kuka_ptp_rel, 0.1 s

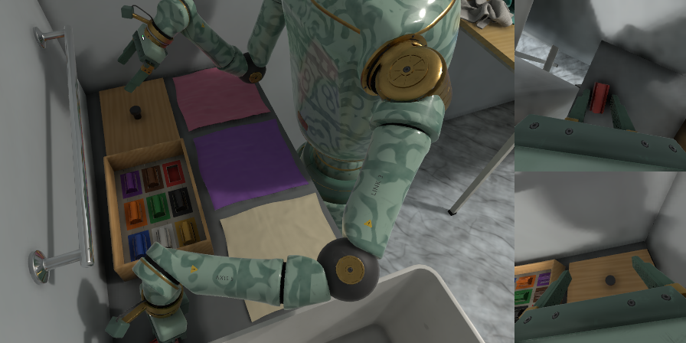R joints 28 3 0 131 143 118 142, 553 -251 177, 76 -1 -65, 0 -100 1, 110. L joints 69 44 -64 77 76 -94 70, 625 374 25, 26 23 -94, 20 -96 -18, 37. Torso joints 227. Base. Camera 503 583 782, -21 -55 -81, -94 35 -1

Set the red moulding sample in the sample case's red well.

L: PTP_REL {A1 -0.03, A2 -0.11, A3 -0.01, A4 -0.30, A5 -0.13, A6 0.23, A7 -0.22}
